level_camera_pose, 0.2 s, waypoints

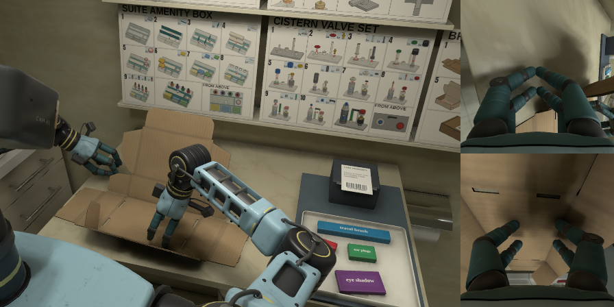R -146 665 683, -33 94 8, -23 0 -97, 52, tips 19 -34 131, 19 34 131, -19 35 131, -19 -34 131. L -321 658 922, 69 70 15, 71 -64 -28, 0, tips 18 4 130, 19 -9 131, -19 -8 130, -19 6 130. Base. Camera 690, 1 55 84, 100 -2 0
R464666421467594508477500403052t500500500i500500500m500500500r500500500 L420665480569570515571436472000t500500500i500500500m500500500r500500500 B500500500

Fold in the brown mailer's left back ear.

R464669421467594508477500403049t501502500i500498501 L425665479571570510569434471000t500498499i500503498m500502499r500499500
